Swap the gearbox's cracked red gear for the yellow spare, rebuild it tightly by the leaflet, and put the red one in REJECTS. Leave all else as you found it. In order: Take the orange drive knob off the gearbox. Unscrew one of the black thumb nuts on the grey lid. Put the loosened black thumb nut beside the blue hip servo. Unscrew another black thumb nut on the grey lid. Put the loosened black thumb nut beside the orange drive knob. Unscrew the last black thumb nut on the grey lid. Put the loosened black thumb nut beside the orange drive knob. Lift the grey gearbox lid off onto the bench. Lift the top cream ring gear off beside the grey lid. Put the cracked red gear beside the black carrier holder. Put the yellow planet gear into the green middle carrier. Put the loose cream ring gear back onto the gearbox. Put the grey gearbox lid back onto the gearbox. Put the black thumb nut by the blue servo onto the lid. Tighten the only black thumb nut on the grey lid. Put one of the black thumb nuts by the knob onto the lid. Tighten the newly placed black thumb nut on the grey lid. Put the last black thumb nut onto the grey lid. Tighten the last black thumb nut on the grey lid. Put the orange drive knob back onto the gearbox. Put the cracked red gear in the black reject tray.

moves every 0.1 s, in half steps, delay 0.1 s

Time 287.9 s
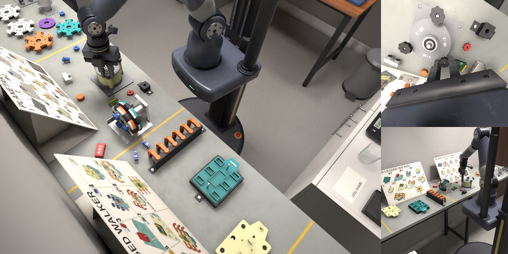C557 R434681419500600500598500479022e490564446

R502498500500596500500
R500498500500560500500
hold
R500498500500504500500
hold
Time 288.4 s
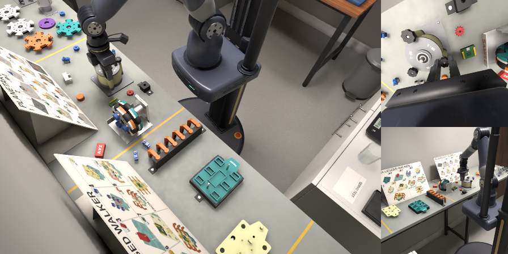C557 R434681419500600500565500424022e489564446

hold
R502498500500500500510
hold
hold
R500500502
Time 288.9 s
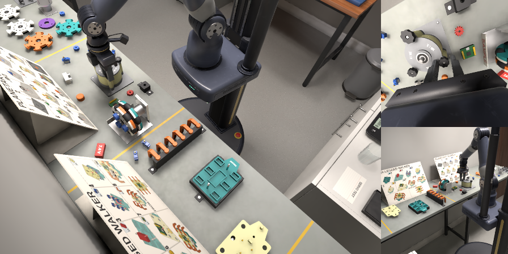C557 R435681419500600500564500423032e490564446

R500500502500492500500
R500500502500456500500
R500500502500418500500
R500498502500400500500
R500498502500396500500
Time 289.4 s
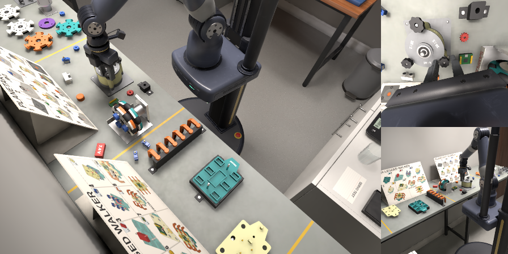C557 R435681419500600500590500457032e489564446

R500500502500396500500
R500500502500398500500
R500500500500398500500
R500498500500398498500
R502498502500398498500
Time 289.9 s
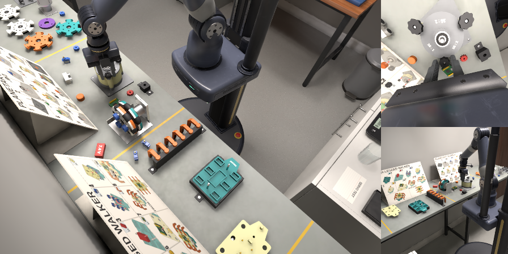C557 R434681419500600500590500543032e490564446

R502500502500398500500
R500500500500398500500
R500498500500398500500
R500498502500398500500
R500500502500396500500
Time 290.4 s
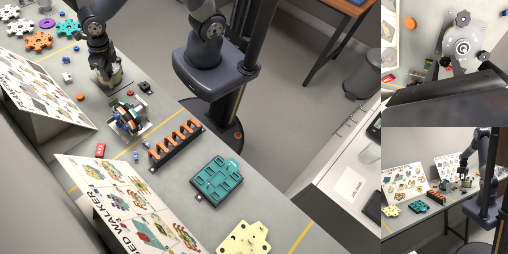C557 R435681419500600500505500600032e490564446

R500500502500398500500
R500500502500398500500
R500498500500398500500
R500498500500398500500
R502500502500396500500
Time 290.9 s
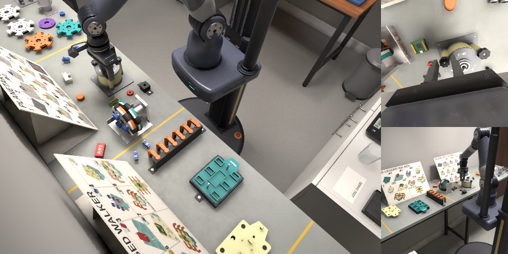C557 R434681419500600500420500560032e490564446

R502500502500396500500
R500498500500398500500
R500498500500398500500
R500500502500398500500
R500500502500404500500
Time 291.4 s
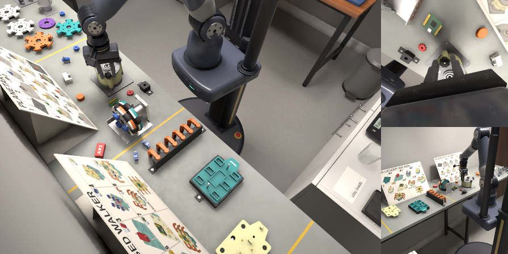C557 R435681419500600500406500467032e490564446

R500500502500440500500
R500498502500478500500
hold
R500500500500500500468
hold
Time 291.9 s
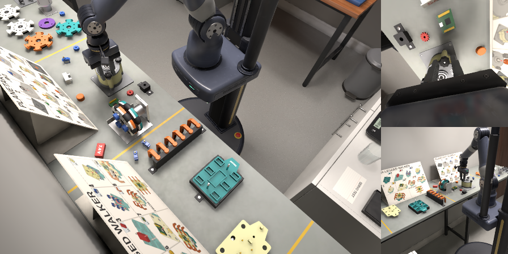C557 R434681420500600500424500435031e490564446

hold
hold
R500498502500508500500
R500498502500546500500
R500498502500586500500
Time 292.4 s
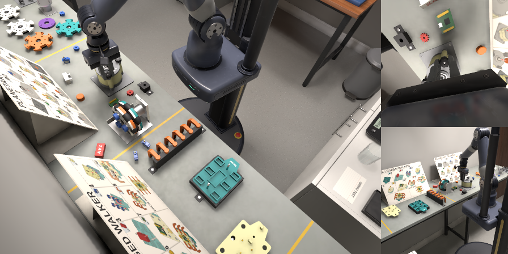C557 R434681419500600500419500441022e489564446

R500498502500602500500
R500498502500606500500
R502498502500606500500
R502498502500606500500
R502498502500608500500
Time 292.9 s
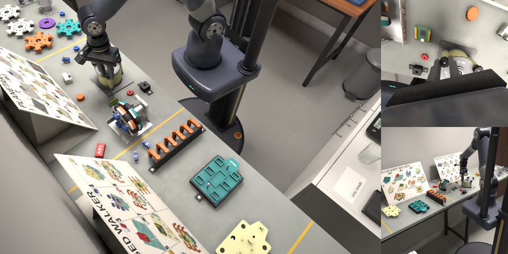C557 R434681419500600500406500534022e489564446

R502498502500606500500
R502498502500606500500
R502498502500606500500
R502498502500608500500
R502498502500606500500
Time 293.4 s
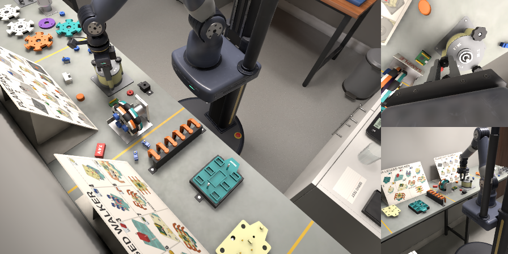C557 R434681419500600500479500598022e490564446

R502498502500606500500
R502498502500606500500
R502498502500608500500
R502498500500606500500
R502498500500604500500
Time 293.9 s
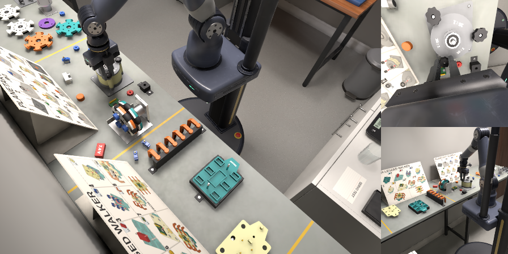C557 R434681419500600500573500569022e490564446

R502498500500606500500
R502498500500606500500
R502498500500604500500
R502498500500588500500
R502498500500568500500
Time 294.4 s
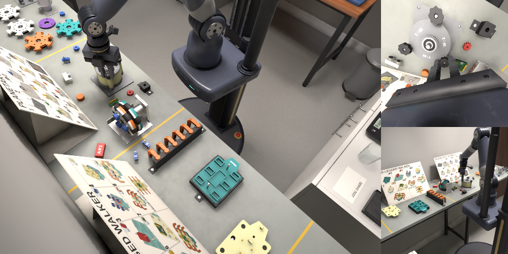C557 R434681419500600500598500478022e490564446

R502498500500554500500
R502498500500546500500
R502498502500536500500
R502498502500526500500
R502498502500516500500
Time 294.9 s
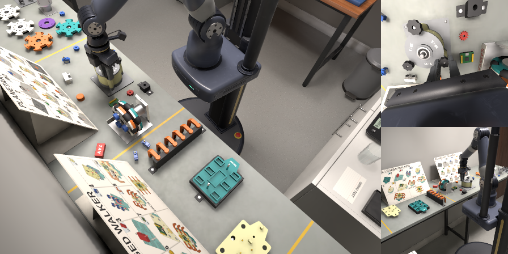C557 R434681419500600500580500440022e490564446

hold
hold
R502498500500502500514
hold
hold
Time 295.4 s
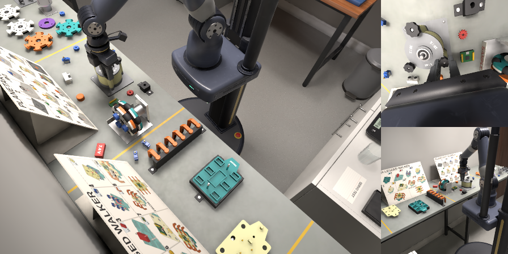C557 R435681419500600500577500437026e489564446

R500500502
R500498502
R500492502
R500484502498500500506
R498470500
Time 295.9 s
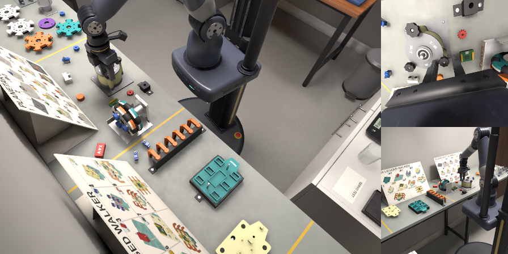C557 R435680419500600500577500436040e490564446

R496460499500494500500
R487468495500474500500
R473480489500448500500
R468492486500422500500
R468500486500404500500
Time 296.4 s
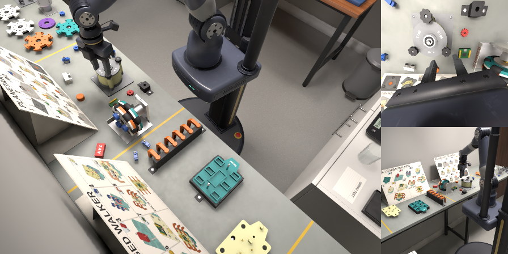C557 R431673418500600500588500453042e492563447

R468504486500396500500
R469504488500392500500
R471504488500394500500
R471504488500392500500
R468506486500392500500
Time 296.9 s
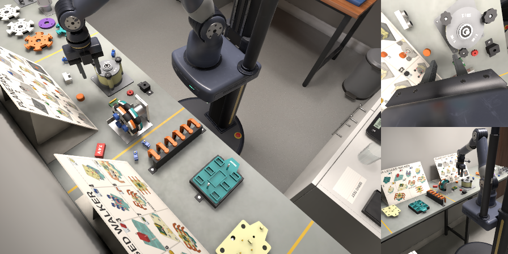C557 R422673414500600500583500556042e485567444

R471506488500392500500
R471508488500392500500
R471508488500394500500
R471510488500392500500
R471510488500396500500
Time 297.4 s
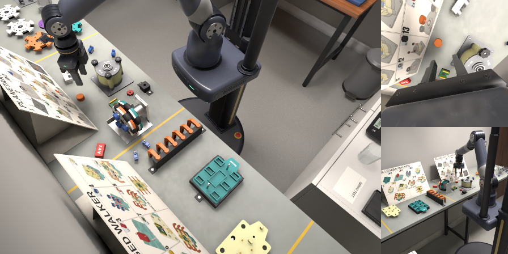C557 R413676410500600500494500600042e478571440

R471516488500412500500
R473524489498432500500
R482540493498460500500
R494552499500486500500
R500548500
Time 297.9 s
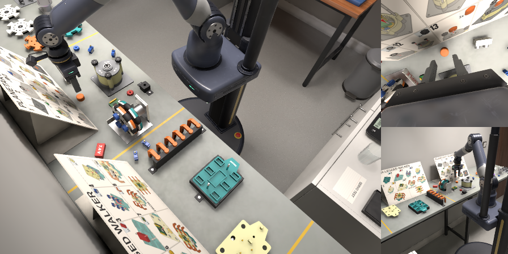C557 R407684407501600500436501577042e470578437

R502536502500500502500
R502518502
R502508502
hold
R502500502
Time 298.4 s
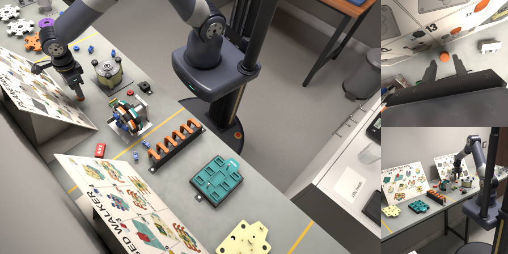C557 R407691407500600500436500577042e467581435

hold
hold
R500502502
R500510502
R500522502
R502530502
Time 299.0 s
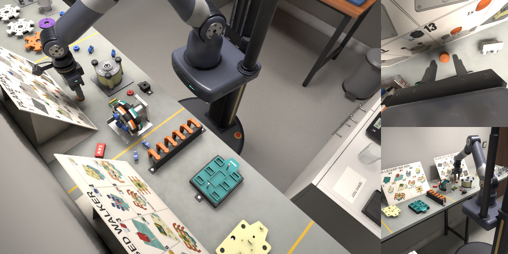C557 R407693407500600500436500577042e467581435

R502528502
R502520500
R500510500
R500504502
R500502502
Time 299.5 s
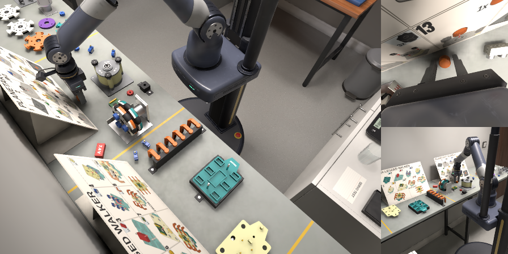C557 R407699407500600500436500577042e464584434

R502500502
hold
R500498502500500500460
R500498502500500500460
R502498502500500500464
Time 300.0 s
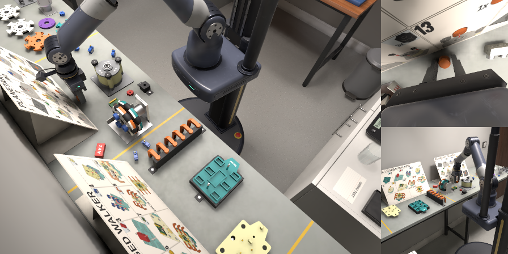C557 R407699407500600500436500577032e464585434

hold
hold
R500492502
R500484502
R500472502
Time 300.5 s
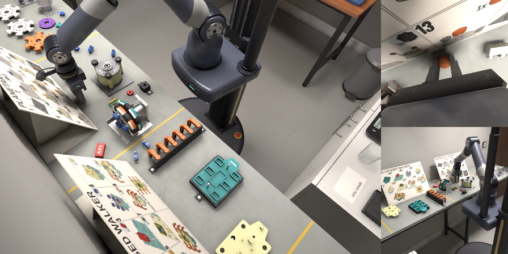C557 R407698407500600500436500577027e464584434

R500462500
R500456500
R502456502
R502456502
R502456502
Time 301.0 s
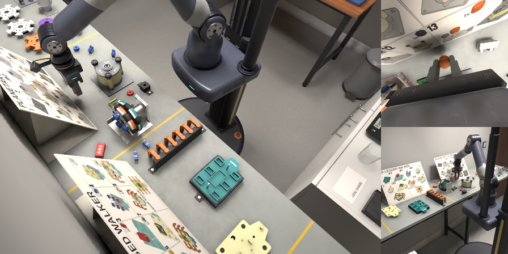C557 R407687407500600500436500577027e468580436

R503454504
R506454507
R521452522
R539452539500502500500
R552454552500504500500
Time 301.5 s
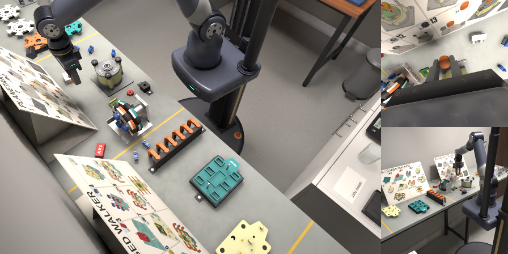C557 R410675410500600500436500577027e474574439

R560454561500506498500
R563456565500506498500
R562462563500506500500
R554472554
R544484544502502500500
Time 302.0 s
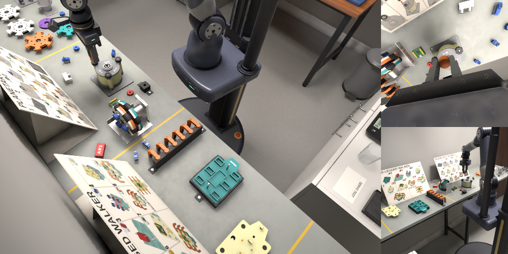C557 R426664426499600499440500580027e492562450

R528502529502502498500
R513514516
R506514507
R502508502
hold
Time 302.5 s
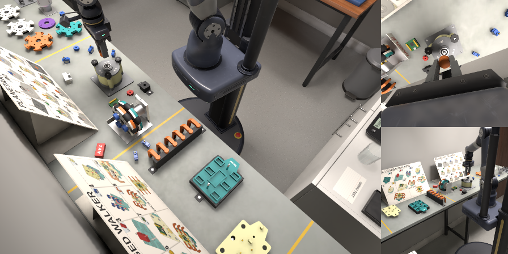C557 R431665432500600500441500581027e498560453

hold
hold
R500506502
R500514502
R500528500
R502538500
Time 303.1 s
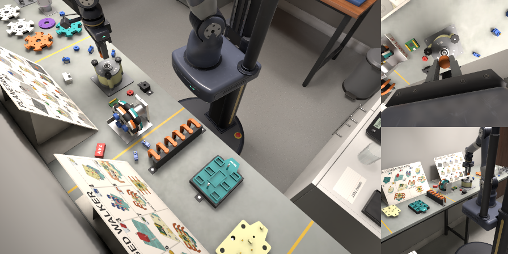C557 R431667432500600500441500581027e497560453

R502536500
R502526502
R500518502
R500512502
R500508500
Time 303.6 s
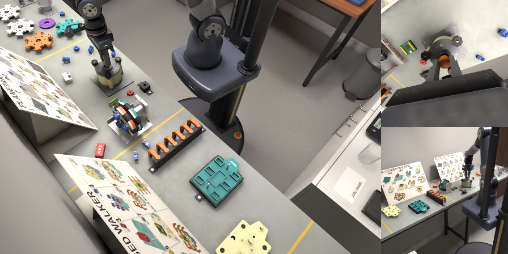C557 R431675432500600500441500581027e492562452

R500504500
hold
R502500502
hold
hold
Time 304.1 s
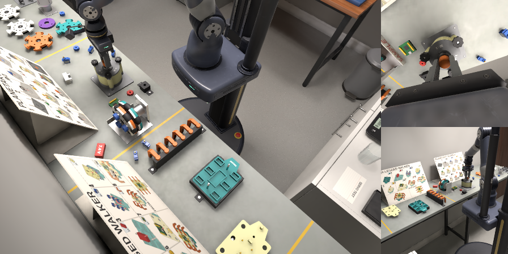C557 R431676432500600500441500581027e491562451

R500504500
R500510500
R500514502
R500514502
R500516502
